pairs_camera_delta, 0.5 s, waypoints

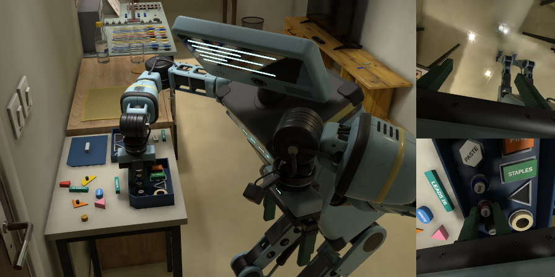R -218 139 1358, 0 86 51, 98 -9 15, 25. L 139 174 769, 0 86 52, -37 -48 80, 110. Base. Camera 1641, 0 -86 -52

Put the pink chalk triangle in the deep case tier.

R: position x=-3 y=-20 z=-14 rotation rx=+0.2 ry=+0.5 rz=+0.1 grip=-1 | L: position x=+0 y=+0 z=+0 | base forward=+0 left=+0 turn_left=+0.0
